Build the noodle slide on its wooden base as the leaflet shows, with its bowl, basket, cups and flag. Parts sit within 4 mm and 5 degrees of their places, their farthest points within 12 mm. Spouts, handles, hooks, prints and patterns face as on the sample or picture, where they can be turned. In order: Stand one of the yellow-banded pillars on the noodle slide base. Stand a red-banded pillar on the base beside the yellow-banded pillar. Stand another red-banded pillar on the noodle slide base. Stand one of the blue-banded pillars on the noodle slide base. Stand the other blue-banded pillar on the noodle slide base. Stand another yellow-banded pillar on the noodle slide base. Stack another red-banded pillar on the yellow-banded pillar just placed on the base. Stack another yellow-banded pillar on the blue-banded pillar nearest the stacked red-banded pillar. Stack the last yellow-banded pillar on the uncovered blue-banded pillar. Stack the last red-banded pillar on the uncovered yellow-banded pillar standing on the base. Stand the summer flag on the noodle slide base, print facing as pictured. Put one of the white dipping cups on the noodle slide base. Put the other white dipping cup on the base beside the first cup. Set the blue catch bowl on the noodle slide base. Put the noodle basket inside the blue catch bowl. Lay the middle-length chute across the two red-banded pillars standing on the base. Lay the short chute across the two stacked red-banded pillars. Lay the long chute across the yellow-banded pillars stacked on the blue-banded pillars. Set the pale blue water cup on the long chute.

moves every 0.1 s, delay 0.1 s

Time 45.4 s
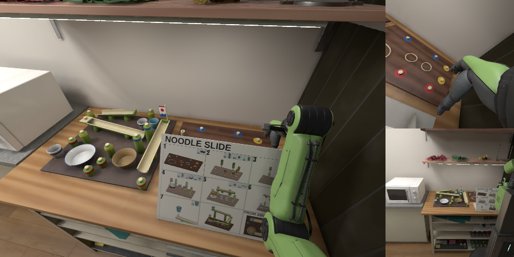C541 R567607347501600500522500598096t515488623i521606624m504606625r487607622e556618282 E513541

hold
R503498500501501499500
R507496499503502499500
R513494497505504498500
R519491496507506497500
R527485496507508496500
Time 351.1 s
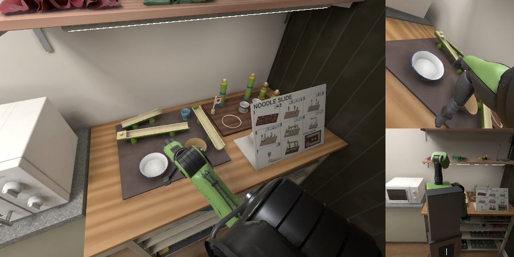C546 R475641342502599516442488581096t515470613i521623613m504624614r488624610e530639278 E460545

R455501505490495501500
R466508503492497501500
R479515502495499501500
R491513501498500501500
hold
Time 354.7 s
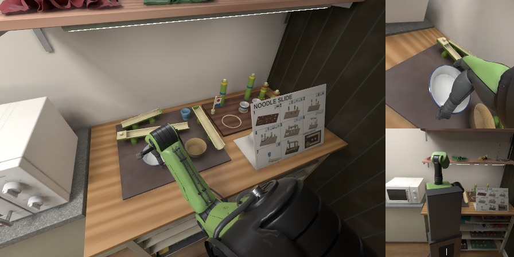C546 R462638349499600500450500587096t516480618i521615618m504613621r487611619e516635287 E460545

R529487527500519499500t497518505i500483506m501494502
R529490527500519499500t498520506i499483506
R530494527500518499500t499522506i499482506
R530496527500518499500
R530498526500519499500t499524506i499481506m500494501
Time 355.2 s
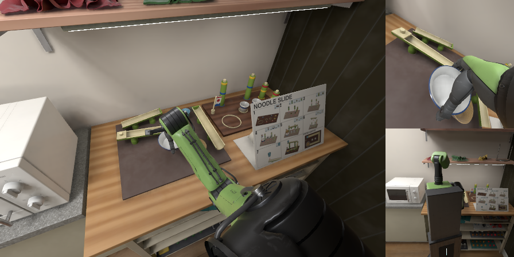C546 R479632366500600499487501599096t514479618i522615619m504612622r488610619e527628304 E460545

R531498526500519500500t499525506m500493501
R531498526501518499500t500526506i499480506r501496501
R531499527501518499500t500527506i499479506
R532499527500518499500
R533498527500518499500t499529506i499477506m500492501r500495502
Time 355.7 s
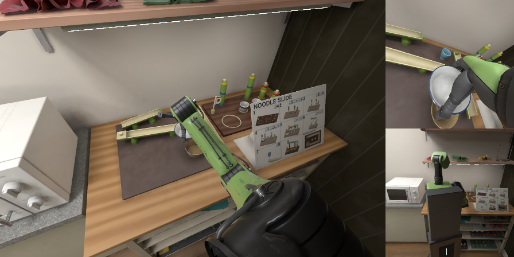C546 R495632381500600499522501597096t515479618i522615619m504612621r488610619e536621313 E460545

R534498527501519499500
R536498527501519499500t499531507i499476507m500491502
R537498528501518499500t499532507r501494502
R538498529501518499500t499533507i499475507m500490502r501493502
R541498530501518500500t499535507
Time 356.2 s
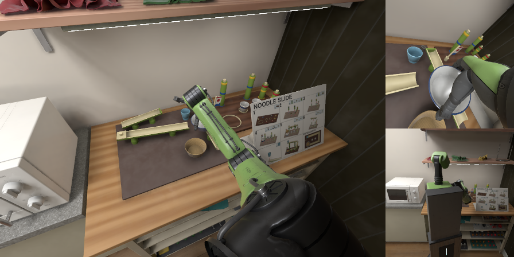C546 R514632397501600499555500584096t515479618i522614619m504611622r488610620e542613322 E460545

R543499530501517500500
R544500530501515500500t499537506i498474506
R545502529501513500500t500538506i498473506
R546507528500510500500t500539507i499472507m500489502r501493502
R544513526500507500500
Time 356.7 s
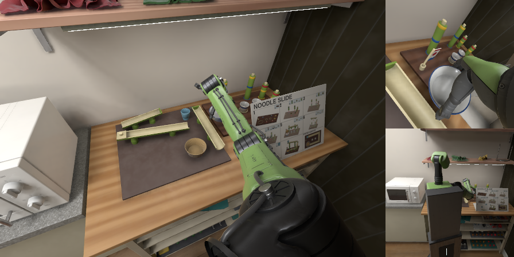C546 R538633414500600499576500565096t516479619i521614619m504611622r487610620e545602329 E460545

R538519521
R530525516t498539506
R519526510501498500500
R508524504501497500500
R501517501
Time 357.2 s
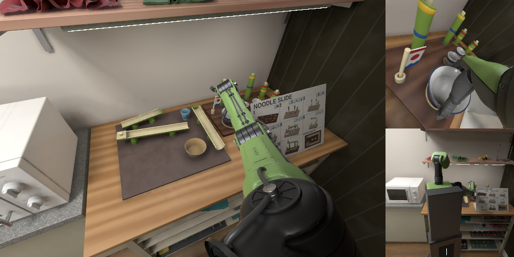C546 R552645422500600499577501564096t516480619i521615619m504611622r487610620e545597332 E460545

hold
Rt496538506i499470507r502492502
hold
hold
R500499499501501500500
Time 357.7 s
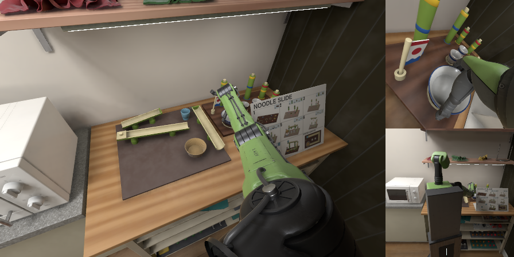C546 R552648422500600500576500565096t515479619i521615619m504611622r488610620e545598331 E460545

R500499499501502501500
R501499499501504501500
R501498499502505502500
R500499498502505501500
R500499498501504501500t497537506
